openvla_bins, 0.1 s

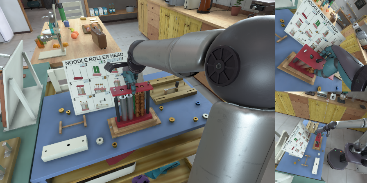R -30 -20 708, 7 77 63, -36 -57 74, 52, tips 16 12 124, 21 79 125, 4 79 126, -12 75 121, -26 84 110. Base. Camera 645, -3 -79 -61

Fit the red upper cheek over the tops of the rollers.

128 129 129 128 128 128 100 128 128 128 128 131 129 128 128 128 128 128 128 128 129 128 128 128 128
